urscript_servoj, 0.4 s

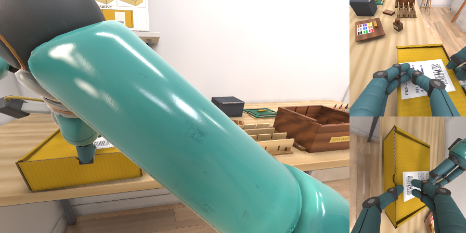R joints 48 -3 -38 105 -2 -95 46, 478 106 903, 62 24 -74, 76 5 65, 16, tips 0 -17 145, 12 15 146, -12 16 147. L joints 66 31 -23 54 89 -90 12, 585 103 896, -9 -71 -70, -99 13 -1, 0, tips 0 5 145, 12 -3 146, -12 -2 143. Torso joints 468. Base. Head -10 22. Camera 198 -17 1056, 91 -16 -37, -18 -98 0
servoj([0.8293, -0.0530, -0.6704, 1.8263, -0.0342, -1.6646, 0.8107]) # right
rq_move(223) # right
set_thumb([0.000, -0.017, 0.145]) # right
set_index([0.012, 0.015, 0.146]) # right
set_middle([-0.012, 0.016, 0.147]) # right
servoj([1.1546, 0.5450, -0.4018, 0.9395, 1.5525, -1.5647, 0.2132]) # left
rq_move(255) # left
set_thumb([0.000, 0.005, 0.145]) # left
set_index([0.012, -0.003, 0.146]) # left
set_middle([-0.012, -0.002, 0.143]) # left
set_torso([0.468])
set_base([0.000, 0.000, 0.0000])
set_head([-0.1772, 0.3815])

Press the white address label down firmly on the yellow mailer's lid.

servoj([0.8206, -0.0557, -0.6820, 1.8576, -0.0449, -1.6900, 0.8148]) # right
rq_move(225) # right
set_index([0.012, 0.016, 0.146]) # right
servoj([1.1503, 0.5408, -0.4068, 0.9276, 1.5450, -1.5619, 0.2058]) # left
set_thumb([0.000, 0.003, 0.144]) # left
set_index([0.012, -0.001, 0.145]) # left
set_middle([-0.012, -0.007, 0.146]) # left
set_torso([0.467])
set_base([0.000, 0.000, 0.0001])
